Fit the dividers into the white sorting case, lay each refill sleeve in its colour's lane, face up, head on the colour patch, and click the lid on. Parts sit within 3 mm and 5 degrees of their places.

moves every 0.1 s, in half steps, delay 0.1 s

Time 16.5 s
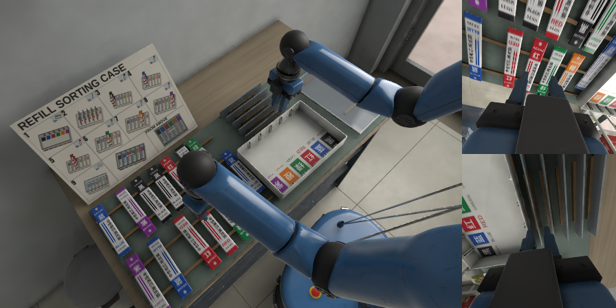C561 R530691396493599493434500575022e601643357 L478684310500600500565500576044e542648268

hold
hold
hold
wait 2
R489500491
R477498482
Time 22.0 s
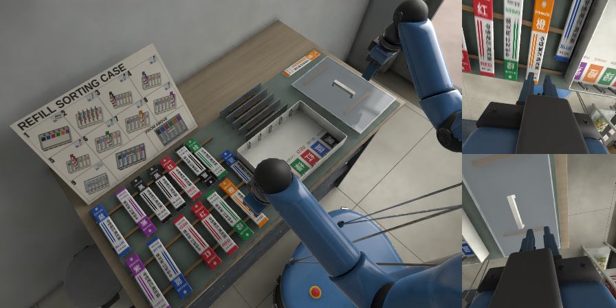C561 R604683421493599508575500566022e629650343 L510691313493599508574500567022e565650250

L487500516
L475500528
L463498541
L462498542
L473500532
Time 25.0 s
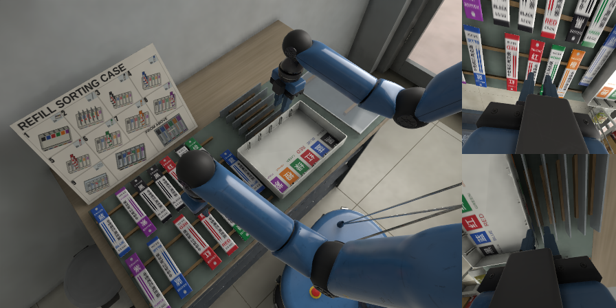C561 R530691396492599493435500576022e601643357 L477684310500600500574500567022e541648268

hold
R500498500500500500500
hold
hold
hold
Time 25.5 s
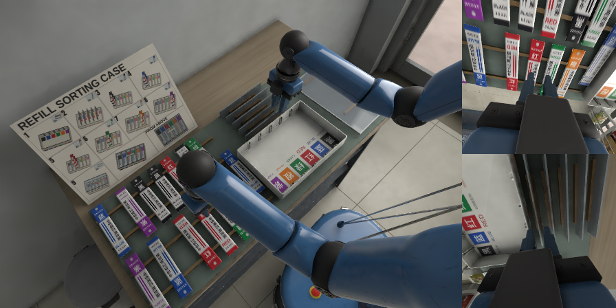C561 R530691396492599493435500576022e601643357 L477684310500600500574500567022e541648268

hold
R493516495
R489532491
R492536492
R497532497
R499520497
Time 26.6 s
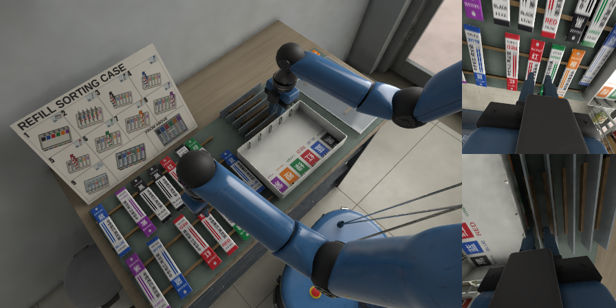C561 R528699395492599493435500576012e600643356 L477684310500600500574500567022e541648268

hold
hold
hold
R500480500
R499460497500502500500
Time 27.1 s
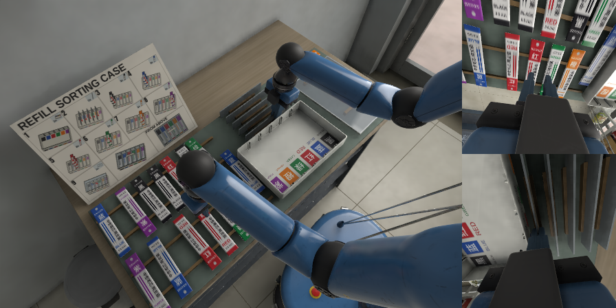C561 R528697395492599493435500576002e600643356 L477684310500600500574500567022e541648268

R498442488500510500500
R500434476500520500500
R498452454501538498500
R499478432501556498500
R498496414499570497500
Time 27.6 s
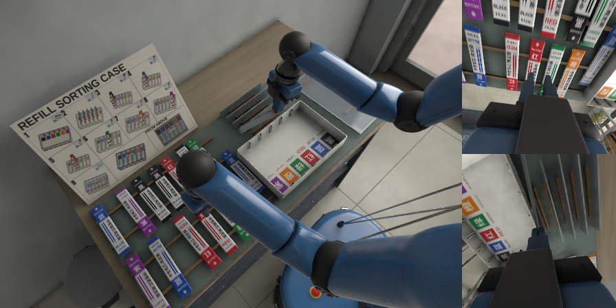C561 R528685385491600497459499591002e602645352 L477684310500600500574500567022e541648268

R497500405499578497500
R499502402499582497500
R499502402499582497500
R498502403498582499500
R499502406498580499500
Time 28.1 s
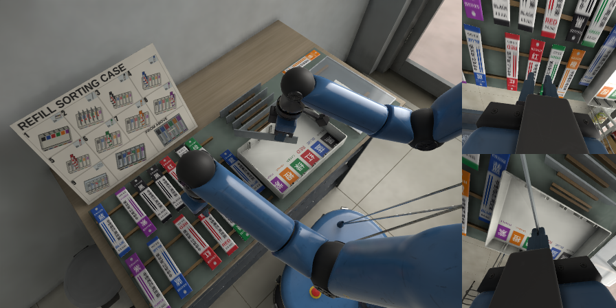C561 R527685358493600503534499594002e607647342 L477684310500600500574500567022e541648268

R500502415496572498500
R499500428496560498500
R500500450498542499500
R500500470498526499500
R500500485498514499500
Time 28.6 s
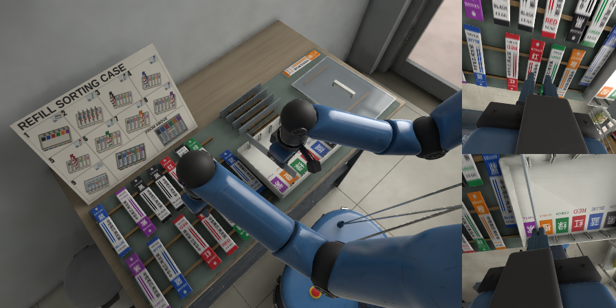C561 R527685341496600505575500566002e606647338 L477684310500600500574500567022e541648268

hold
hold
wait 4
R502502501
R502504501
R503508499
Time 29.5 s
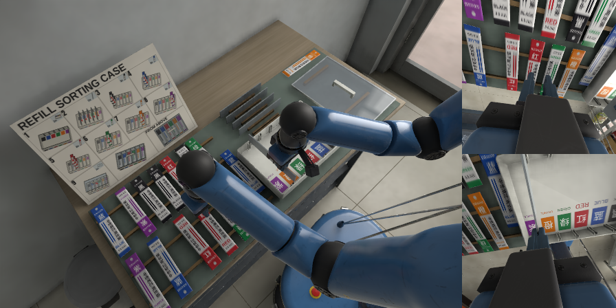C561 R527686341497600504576500565002e606647338 L477684310500600500574500567022e541648268

R503510499
R499508502
R497506503
R497504503501500503500
R499506502
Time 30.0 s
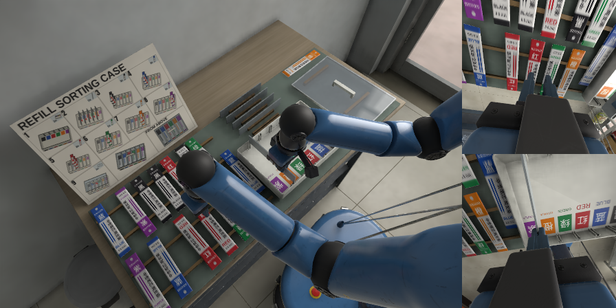C561 R527688341496600504576500565002e607647338 L477684310500600500574500567022e541648268

R500508500504500502500
R500510500506500502500
R500512500503500503500
R500512500501500503500
R503510499502500501500
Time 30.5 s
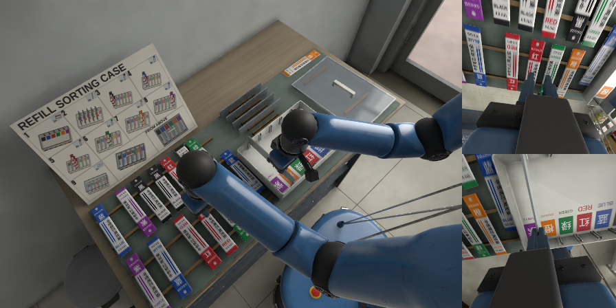C561 R527691341494600507576500565002e609648337 L477684310500600500574500567022e541648268

R502510501502500501500
R500510500
R500510500
R500510500
R500510500
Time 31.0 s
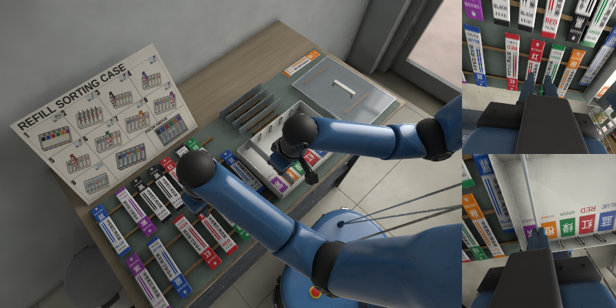C561 R527694341493599508576500565002e610648337 L477684310500600500574500567022e541648268

R500510500
R500510500
R500510500
R502510501
R502510501
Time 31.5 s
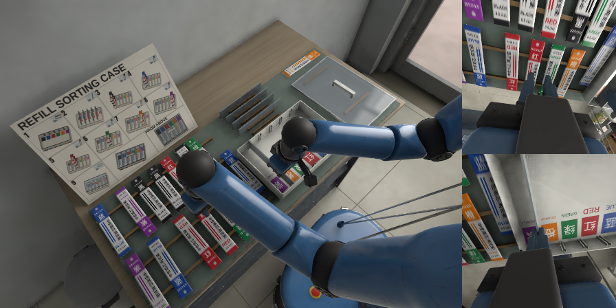C561 R527696341493599508576500565002e610648337 L477684310500600500574500567022e541648268

R500510500
R500510500
hold
hold
R500500500
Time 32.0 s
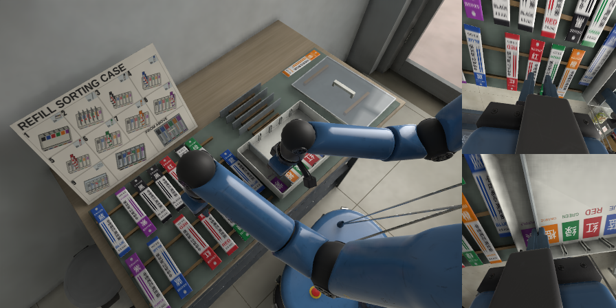C561 R527698341493599508576500565002e610648337 L477683310500600500574500567022e541648268

hold
hold
hold
R500500500500500500516
hold
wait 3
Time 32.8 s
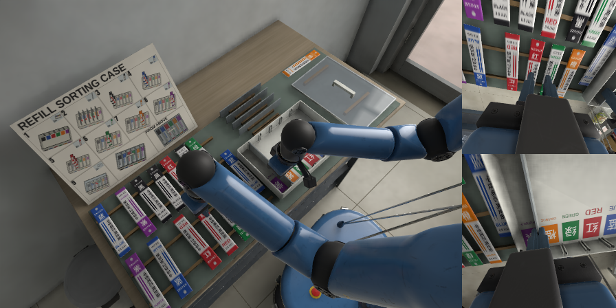C561 R527698341493599508576500565017e610648337 L477684310500600500574500567022e541648268

hold
R500498500
R500486500
R500472500500502500504
R496466509500508500500
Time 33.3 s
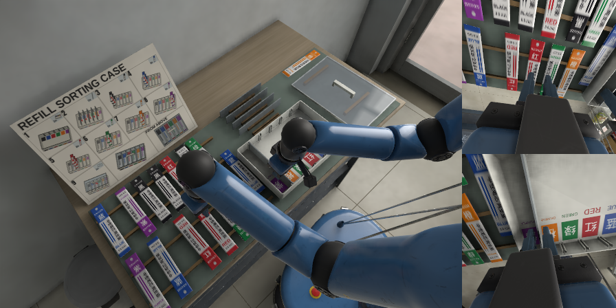C561 R527695341493599508576500565018e610648337 L477684310500600500574500567022e541648268

R491466520500518500500
R483478539500538500500
R474492556500556500500
R468500569500568500500
R464500578500574500500
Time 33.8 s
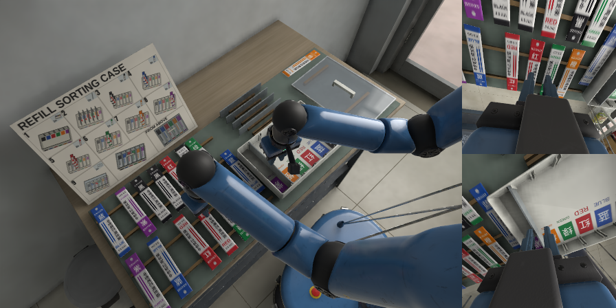C561 R521691353497599510596500529022e601646340 L477683310500600500574500567022e541648268

R463500580500578500500
R463500580502580501500
R463500580502580501500
R463498580500580500500
R467498571500572500500
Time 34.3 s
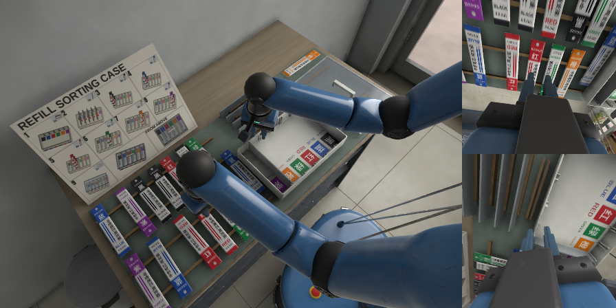C561 R511691376505599509589499454022e585637350 L477683310500600500574500567022e541648268

R472500560501560503500
R479500543501544503500
R486498527502528501500
R494498513502514501500
R498498504
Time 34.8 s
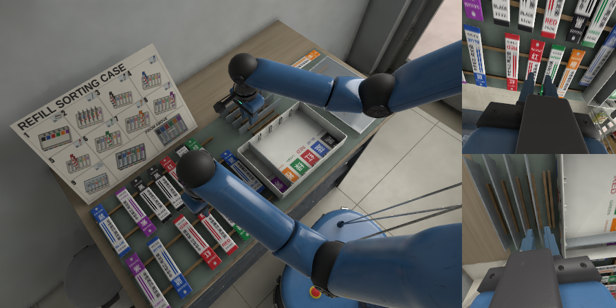C561 R506691386508599507566500424022e577630356 L477684310500600500574500567022e541648268

R500500500500500500500
hold
hold
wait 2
R506516502
R510532507
